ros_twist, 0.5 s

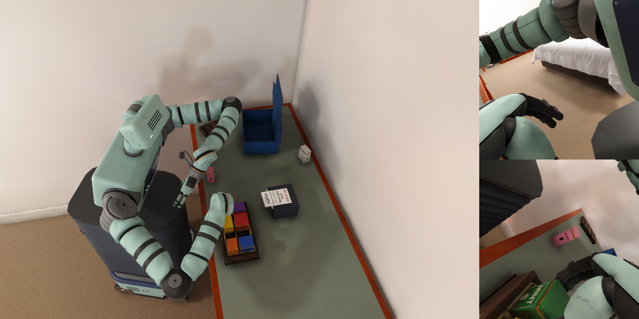R 439 -40 853, 21 10 -97, -41 91 0, 37, tips 13 13 104, 20 63 105, 6 62 105. L 261 -55 912, -50 -2 -87, -4 100 0, 70, tips 13 2 104, 20 -80 106, 5 -80 106. Base. Camera 609 -734 1956, -10 65 -75, 99 15 0

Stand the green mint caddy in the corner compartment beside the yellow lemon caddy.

right_twist: {linear: {x: -0.001, y: 0.000, z: -0.022}, angular: {x: 0.00, y: 0.00, z: 0.00}}
right_gripper: {position: 0.022}
right_thumb: {thumb_x: 0.000, thumb_y: 0.000, thumb_z: 0.000}
right_index: {index_x: 0.000, index_y: 0.000, index_z: 0.000}
right_middle: {middle_x: 0.000, middle_y: 0.000, middle_z: 0.000}
left_twist: {linear: {x: -0.001, y: 0.000, z: 0.000}, angular: {x: 0.00, y: 0.00, z: 0.00}}
left_gripper: {position: 0.070}
left_thumb: {thumb_x: 0.000, thumb_y: 0.000, thumb_z: 0.000}
left_index: {index_x: 0.000, index_y: 0.000, index_z: 0.000}
left_middle: {middle_x: 0.000, middle_y: 0.000, middle_z: 0.000}
cmd_vel: {linear: {x: 0.000, y: 0.000}, angular: {z: 0.000}}
